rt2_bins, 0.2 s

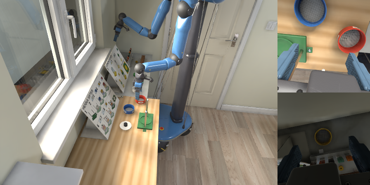R 504 -411 293, 28 -13 -95, -27 -96 5, 94. L 383 333 147, 0 0 -100, -34 -94 0, 94. Base. Camera 597 1503 1076, -14 -78 -61, -99 15 4

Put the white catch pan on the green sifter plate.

0 128 128 128 128 128 128 0 123 92 116 129 129 111 0 128 128 128
